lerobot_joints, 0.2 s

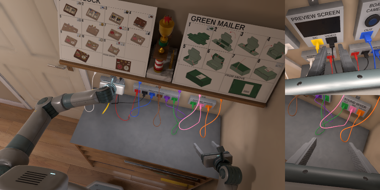R joints -12 49 43 121 75 -85 -16, 485 -548 248, 67 23 -71, 33 -94 0, 90. L joints 65 13 -64 104 16 -97 65, 747 -3 303, 80 -1 -60, -1 -100 0, 33. Torso joints 765. Base. Camera 81 -250 1285, 52 8 -85, 21 -98 4
{"right_j1.pos": -12.4, "right_j2.pos": 48.8, "right_j3.pos": 43.0, "right_j4.pos": 120.6, "right_j5.pos": 74.7, "right_j6.pos": -85.3, "right_j7.pos": -15.6, "right_grip.pos": 70, "left_j1.pos": 64.9, "left_j2.pos": 12.6, "left_j3.pos": -63.5, "left_j4.pos": 104.2, "left_j5.pos": 16.5, "left_j6.pos": -97.5, "left_j7.pos": 64.8, "left_grip.pos": 26, "t1.pos": 764.8, "forward.pos": 0.0, "left.pos": 0.0, "turn_left.pos": 0.0}

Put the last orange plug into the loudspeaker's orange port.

{"right_j1.pos": -12.3, "right_j2.pos": 48.8, "right_j3.pos": 42.8, "right_j4.pos": 120.7, "right_j5.pos": 74.6, "right_j6.pos": -85.3, "right_j7.pos": -15.4, "right_grip.pos": 70, "left_j1.pos": 64.9, "left_j2.pos": 12.7, "left_j3.pos": -63.4, "left_j4.pos": 104.2, "left_j5.pos": 16.6, "left_j6.pos": -97.4, "left_j7.pos": 64.7, "left_grip.pos": 26, "t1.pos": 764.8, "forward.pos": -0.1, "left.pos": 0.0, "turn_left.pos": 0.0}
